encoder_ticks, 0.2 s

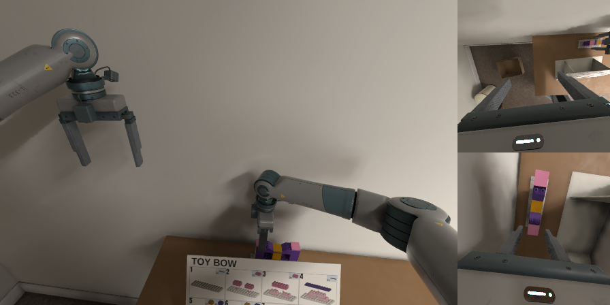R joints 73 24 -88 84 -106 83 -25, 653 -109 904, 0 0 -100, -100 7 0, 60. L joints 98 47 -70 96 -81 115 -128, 599 313 1279, 0 0 -100, 0 -100 0, 128. Torso joints 818. Base. Camera 148 3 1568, 86 1 -50, 2 -100 0
2874,2323,1047,3004,848,2993,1760,60,3168,2580,1254,3136,1127,3360,592,128,818,0,0,2048

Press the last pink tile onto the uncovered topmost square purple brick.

2903,2392,1063,3122,873,3035,1803,60,3168,2580,1254,3138,1127,3361,593,128,818,0,0,2048
